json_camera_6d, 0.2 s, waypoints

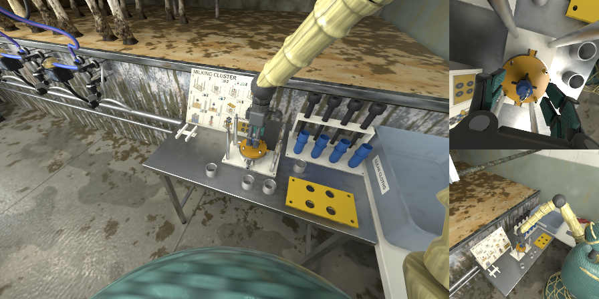R 132 -51 735, 1 70 72, -39 66 -64, 77. Camera 623, 0 -70 -71
{"arm": {"position": [0.132, -0.051, 0.735], "rotation": [0.919, 0.278, -0.278, -0.393, 0.661, -0.639], "gripper": 0.077}}

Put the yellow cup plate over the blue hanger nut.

{"arm": {"position": [0.131, -0.050, 0.735], "rotation": [0.919, 0.280, -0.277, -0.393, 0.660, -0.640], "gripper": 0.089}}
